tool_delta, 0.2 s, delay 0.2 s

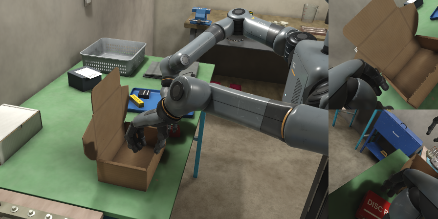R 61 644 1054, -1 100 -1, -3 -1 -100, 74, tips 17 1 124, 28 92 124, 6 92 125, -17 92 121. L -15 505 704, -1 100 0, 88 0 -48, 30, tips 17 -24 123, 26 -70 125, 6 -70 124, -15 -70 121. Base. Camera 1548, 2 49 87, 100 -5 0

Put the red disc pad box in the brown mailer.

R491500498501501494499t500500500i500500500m500500500r500500500 L500500500500500500499t500500500i500500500m500500500r500500500 B500500500
